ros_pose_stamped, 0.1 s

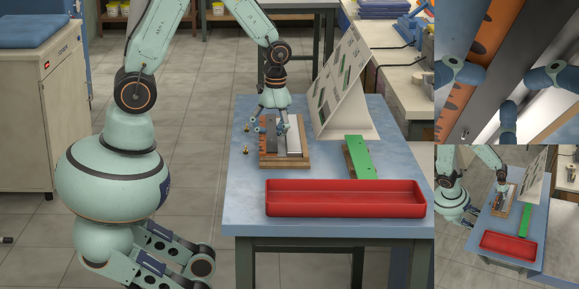R 354 73 28, -1 0 -100, 100 -1 -1, 37, tips 0 -30 132, 21 14 131, -20 14 131. Base. Camera 305 -1723 758, -6 92 -39, 100 6 -2
pose: {position: {x: 0.3540, y: 0.0726, z: 0.0281}, orientation: {x: -0.709, y: -0.705, z: 0.003, w: 0.006}}
gripper: {position: 0.0370}
thumb: {thumb_x: 0.0000, thumb_y: -0.0299, thumb_z: 0.1322}
index: {index_x: 0.0211, index_y: 0.0138, index_z: 0.1306}
middle: {middle_x: -0.0202, middle_y: 0.0138, middle_z: 0.1306}
base: {forward: 0.0000, left: 0.0000, turn_left: 0.000}

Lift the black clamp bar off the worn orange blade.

pose: {position: {x: 0.3540, y: 0.0726, z: 0.0361}, orientation: {x: -0.709, y: -0.705, z: 0.003, w: 0.006}}
gripper: {position: 0.0214}
thumb: {thumb_x: 0.0000, thumb_y: -0.0242, thumb_z: 0.1305}
index: {index_x: 0.0191, index_y: 0.0108, index_z: 0.1291}
middle: {middle_x: -0.0179, middle_y: 0.0108, middle_z: 0.1289}
base: {forward: 0.0001, left: 0.0001, turn_left: 0.000}
